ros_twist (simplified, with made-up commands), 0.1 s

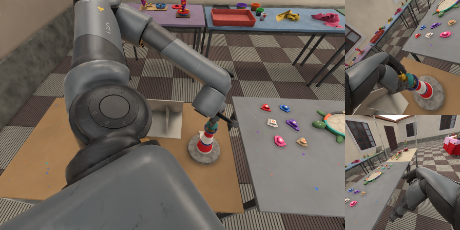R 422 -349 374, 47 58 -67, 81 -59 6, 96, tips 17 -13 122, 29 106 123, 6 107 125, -18 107 121. L 437 278 265, 1 -1 -100, -91 -41 0, 22, tips 16 -26 123, 25 -65 125, 6 -66 125, -14 -43 56. Base. Head 56 52. Camera 91 63 777, 34 51 -79, 83 -55 0

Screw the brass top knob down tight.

right_twist: {linear: {x: 0.000, y: 0.000, z: 0.000}, angular: {x: 0.00, y: 0.00, z: 0.00}}
right_gripper: {position: 0.096}
right_thumb: {thumb_x: 0.000, thumb_y: 0.000, thumb_z: 0.000}
right_index: {index_x: 0.000, index_y: 0.000, index_z: 0.000}
right_middle: {middle_x: 0.000, middle_y: 0.000, middle_z: 0.000}
right_ring: {ring_x: 0.000, ring_y: 0.000, ring_z: 0.000}
left_twist: {linear: {x: 0.001, y: 0.004, z: 0.004}, angular: {x: -0.03, y: -0.01, z: 1.60}}
left_gripper: {position: 0.030}
left_thumb: {thumb_x: -0.001, thumb_y: -0.009, thumb_z: 0.000}
left_index: {index_x: 0.000, index_y: 0.000, index_z: 0.000}
left_middle: {middle_x: 0.000, middle_y: 0.000, middle_z: 0.000}
left_ring: {ring_x: 0.000, ring_y: 0.012, ring_z: 0.022}
cmd_vel: {linear: {x: 0.000, y: 0.000}, angular: {z: 0.00}}
head: {pan: 0.00, tilt: 0.00}
